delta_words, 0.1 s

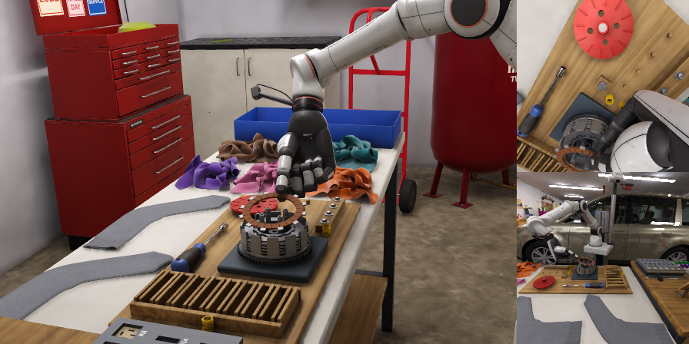R 33 378 1061, -29 27 -92, 17 96 23, 0, tips 21 57 176, 23 75 178, 9 64 89, -15 61 79, -31 59 72. Base. Camera 506, -1 30 95, 100 4 0

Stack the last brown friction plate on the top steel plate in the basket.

R down 15 tipnear 2 open 1t502517494i503483493m500500501r500501499l501499501 B500500500
